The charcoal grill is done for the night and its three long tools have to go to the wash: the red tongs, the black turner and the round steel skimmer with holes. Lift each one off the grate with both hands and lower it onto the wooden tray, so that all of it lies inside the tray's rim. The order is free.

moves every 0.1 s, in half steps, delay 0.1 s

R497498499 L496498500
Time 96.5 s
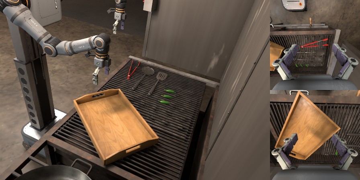C537 R474666490500600500541500591106e402637518 L490645622500600500541500591106e440543668

L496496501
L499494503499496498500
L506490504497488497500
R496498500 L512484508492480497500
L520478514489470498500
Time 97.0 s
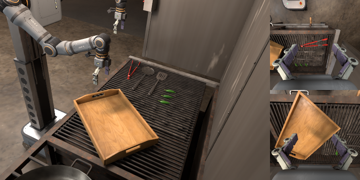C537 R474666490500600500541500591106e402637518 L491644622501600498537501593106e439544670

L527474520486462497500
L530470523482452498500
L533470526478444500500
L534472528475436501500
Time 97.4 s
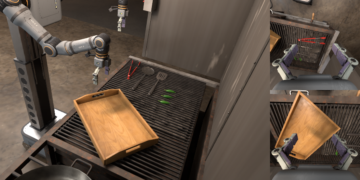C537 R474666491500600500541500591106e402637518 L497640625503599489514510599106e436553679

L532476528472432504500
L531482525469428509500
L529490519467426515500
Re501498497 L523500510465426522500e491636527
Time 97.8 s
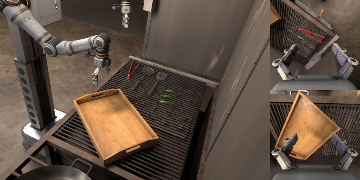C537 R474666491500600500541500591106e402637518 L503637629506597475475526593106e432571689

L518508497463426527500e497652510
L514516482461430532500e503658492
L511520466461434538500
L506524448462442542500
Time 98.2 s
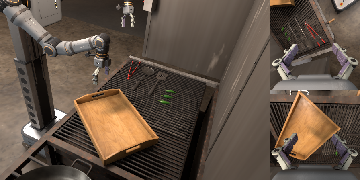C537 R474666490500600500541500591106e402637517 L507639628504590457437536569106e432594690

L502524433466448545500
L498522417469456548500
L495516408473464547500
L493510402477470545500
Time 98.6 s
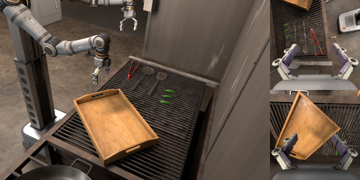C537 R474666490500600500541500591106e402637518 L508643617495581441414526543106e436616679

L488504402480476544500
L486498407483482541500
L485494416487488535500
L486492428491492527500
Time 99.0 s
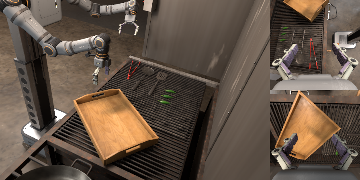C537 R474666490500600500541500591106e402637518 L506644602485572433405509531106e441628665

L489492442493496520500
L490494461495496515500
L491496478
hold
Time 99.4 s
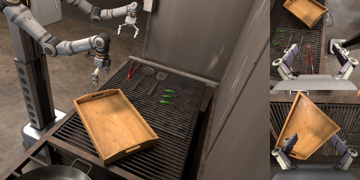C537 R474666490500600500541500591106e402637518 L505643594479568430404500528106e444631658

L497496497500500500500
hold
hold
hold
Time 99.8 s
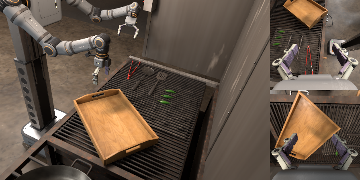C537 R474666491500600500541500591106e402637518 L505643594479568430404500528106e444631658

hold
hold
L493496498
L491496499
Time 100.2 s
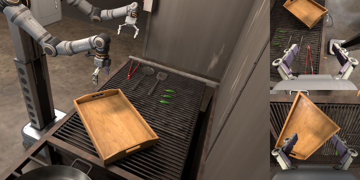C537 R474666490500600500541500591106e402637518 L505643594479568430404500528106e444631658

hold
hold
hold
R497498497500498500496 L497496499500500500460
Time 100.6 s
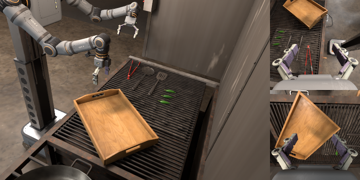C537 R474666490500600500541500591106e402637518 L505643594479568430404500528106e443631658

R501496491500492500500
R504494481501482502490
R506490470500472504500
R509488462498462507491
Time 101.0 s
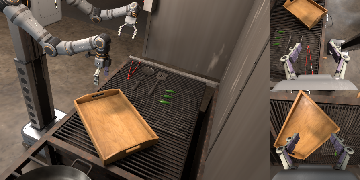C537 R475665488499600500534501594096e403635516 L505643594479568430404500528075e444631658

R511484455498456507500
R512484453498454507492 L496498500
R509482452498452507500
R509482450497452508492
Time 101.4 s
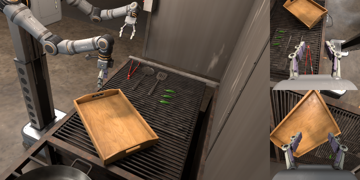C537 R477663481494600498510502599084e407629510 L505643594479568430404500528066e443631658

R508482448497452508500
R508484448496452506491
R508484448496452506500
R507484446494450507492
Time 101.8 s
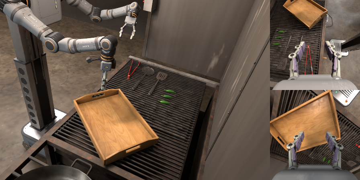C537 R479661473491599495484504599070e410623506 L505643594479568430404500528066e443631658

R507484446493450505500
R505482447493450505492
R505482445493452505500
R503482445493452505492
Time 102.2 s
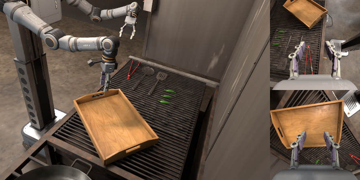C537 R481659465490599489457506590057e412616502 L505643594479568430404500528066e443631658

R502484444493452503500
R502484444493452503494
R502484444491452504500
R502482444490450502500
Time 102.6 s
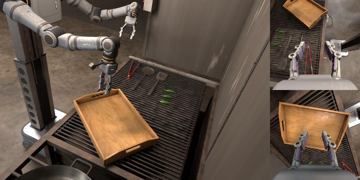C537 R482656456491598483435508576046e413612499 L505643594479568430404500528066e443631658

R500484444490450502500
R500484444492450501500
R498484443492452501500
R498484443492452501500
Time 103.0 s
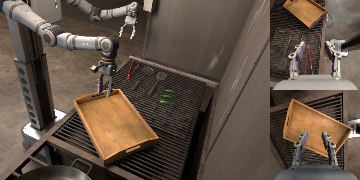C537 R483654447496597476417510555046e412610496 L505643594479568430404500528066e443631658

R497484441491452499500
R495482442491452499500
R495482442490452497500
R493484443490450497500
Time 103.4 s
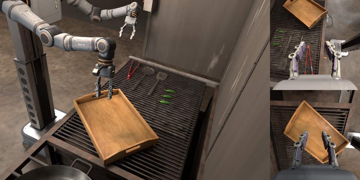C537 R483652438503596472405512530046e410610492 L505643594479568430404500528066e443631658

R493484443490450497500
R493484441490450497500
R493482441490452497500
R493484441492452497500
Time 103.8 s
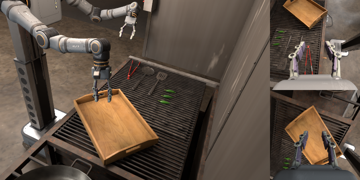C537 R482650428512594469401514503046e407611488 L505643594479568430404500528066e443631658

R491484443492452495500
R489484442492452495500
R489484442492452495500
R488484445493454494500
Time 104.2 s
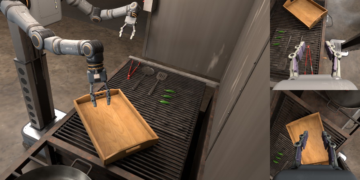C537 R482648419522593470404515476046e404610483 L505643594479568430404500528066e443631658

R488484451493460494500
R489486459495466493500
R491488469496472495500
R491492476497478497500
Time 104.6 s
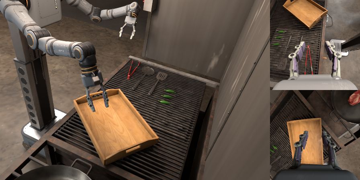C537 R480646412531591473411517457046e401608479 L505643594479568430404500528066e443631658

R494494485
hold
hold
hold
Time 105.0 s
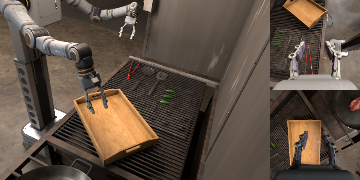C537 R480645409533591474414517452046e400606477 L505643594479568430404500528066e443631658

hold
hold
hold
R493496505
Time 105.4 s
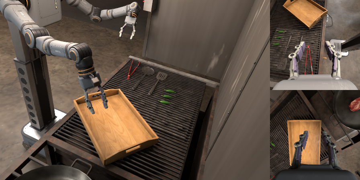C537 R480645409533591474414517452046e400606477 L505643594479568430404500528066e443631658

R491496505
hold
hold
hold
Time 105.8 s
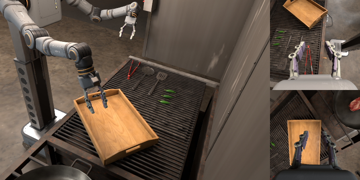C537 R480645410533591474414517452046e400608477 L505642594479568430404500528066e443631658

hold
L496500501
R496504501e504498500 L496506501e503510492
R496516501e504510500 L496516501e503520492
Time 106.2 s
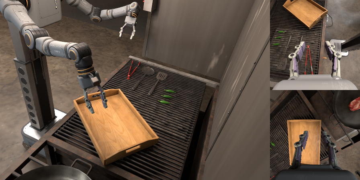C537 R480645410533591474414517452046e400608477 L505643594479568430404500528066e443631658

R496530501e504524500 L498530501e503534492
R497544503e503538501 L498542501e503546492
R497556503e503548501 L497556499e501556491
R497566503e503554501 L497566499e499560492
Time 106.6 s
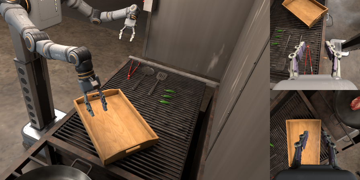C537 R480652410533591474414517452046e400614477 L505649594479568430404500528066e443637658

R494564502e503552501 L496564500e501560491
R494556502e502548499 L496556501e502556493
R494552502e502546499 L496552501e503554492
R496548501e504544500 L496550501e504554494
